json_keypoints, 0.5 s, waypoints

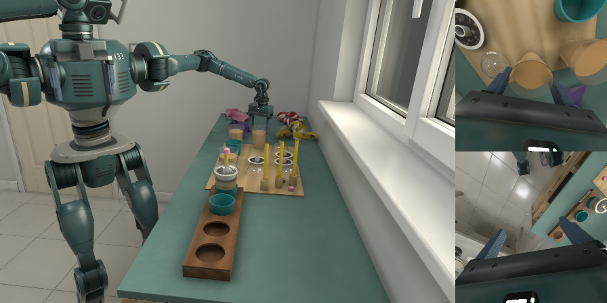R 350 -121 392, 0 0 -100, 0 100 0, 110. L 167 690 102, -1 0 -100, -98 -21 0, 77. Base. Camera 1137 -350 530, -71 61 -36, 65 76 1
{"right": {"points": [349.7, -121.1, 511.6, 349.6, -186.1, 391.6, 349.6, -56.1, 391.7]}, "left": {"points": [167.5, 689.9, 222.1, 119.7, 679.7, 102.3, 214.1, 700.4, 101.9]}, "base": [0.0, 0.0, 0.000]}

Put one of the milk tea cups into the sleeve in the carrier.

{"right": {"points": [349.7, -121.3, 511.7, 349.6, -186.3, 391.7, 349.6, -56.3, 391.7]}, "left": {"points": [202.0, 638.5, 274.9, 161.5, 628.1, 155.0, 241.4, 649.5, 154.7]}, "base": [-0.2, 0.0, 0.000]}
